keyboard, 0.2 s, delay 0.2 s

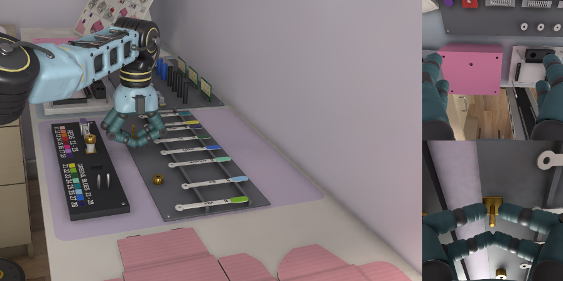R -120 424 840, 0 100 -1, 94 0 34, 10, tips 19 -13 109, 19 13 109, -19 6 108, -19 -6 108. L -259 192 1292, 0 100 0, 38 0 -92, 112, tips 19 66 131, 19 -66 131, -19 -66 131, -19 66 131. Base. Camera 1216, 3 43 90, 100 -8 0

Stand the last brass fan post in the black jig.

R> a12 r15 s25 x10
